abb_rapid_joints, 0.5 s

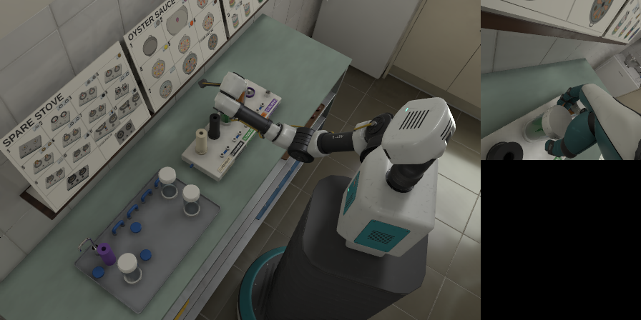R joints 32 13 79 -24 -98 64, 523 -423 186, 0 1 -100, 24 -97 -1, 63, tips 15 7 125, 24 86 126, 6 86 125, -10 41 65, -22 39 59. Torso joints 451. Base. Camera 280 588 1485, 8 -51 -86, -96 -28 8
MoveAbsJ [32.0,12.9,79.4,-23.6,-98.1,64.1], vmax, fine, tool0;
g_MoveTo 63.5;
Set_thumb [14.9,7.3,124.6];
Set_index [23.9,85.7,125.5];
Set_middle [6.1,85.8,125.3];
Set_ring [-9.7,40.8,64.6];
Set_little [-21.6,39.0,58.8];
Set_torso [451.5];
Set_base [0.0,0.0,0.0];

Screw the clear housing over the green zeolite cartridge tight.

MoveAbsJ [19.9,30.5,96.4,20.5,-80.2,17.1], vmax, fine, tool0;
Set_thumb [14.6,7.4,124.7];
Set_index [23.9,85.9,125.5];
Set_middle [6.0,86.0,125.2];
Set_ring [-9.7,39.8,66.0];
Set_little [-20.6,39.0,59.7];
Set_base [-0.2,-0.1,0.0];
